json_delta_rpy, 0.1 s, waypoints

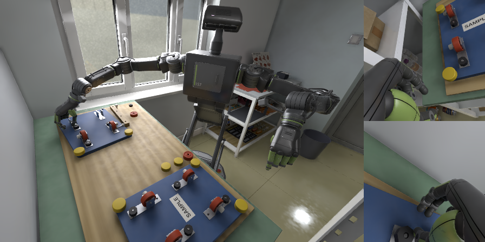R 505 -609 50, 1 0 -100, 82 -57 1, 24, tips 15 30 123, 24 69 125, 6 69 125, -10 40 66, -22 39 59. L 477 332 177, 0 0 -100, -99 17 0, 14, tips 15 -26 124, 15 -67 125, 6 -43 74, -9 -40 66, -21 -39 59. Base. Camera 972 176 565, -81 -28 -52, -37 92 8

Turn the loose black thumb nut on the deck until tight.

{"right": {"position": {"x": -13.7, "y": 17.8, "z": -2.4}, "rotation": {"roll": 0.0, "pitch": 0.1, "yaw": 0.1}, "grip": 0.31, "thumb": {"thumb_x": -2.0, "thumb_y": -6.0, "thumb_z": 1.0}, "index": {"index_x": 0.1, "index_y": 0.4, "index_z": 0.1}, "middle": {"middle_x": 0.0, "middle_y": -0.1, "middle_z": 0.0}, "ring": {"ring_x": 0.0, "ring_y": -0.1, "ring_z": 0.0}, "little": {"little_x": 0.7, "little_y": -0.3, "little_z": 0.3}}, "left": {"position": {"x": 0.2, "y": 0.4, "z": -0.3}, "rotation": {"roll": -0.4, "pitch": -0.2, "yaw": 0.3}, "thumb": {"thumb_x": -0.7, "thumb_y": 0.2, "thumb_z": -0.1}, "index": {"index_x": -0.7, "index_y": -1.2, "index_z": -0.4}, "middle": {"middle_x": -0.1, "middle_y": -0.1, "middle_z": 0.1}, "ring": {"ring_x": 0.0, "ring_y": 0.0, "ring_z": 0.1}, "little": {"little_x": -0.2, "little_y": 0.0, "little_z": 0.9}}, "base": {"forward": -0.1, "left": -0.1, "turn_left": 0.0}}
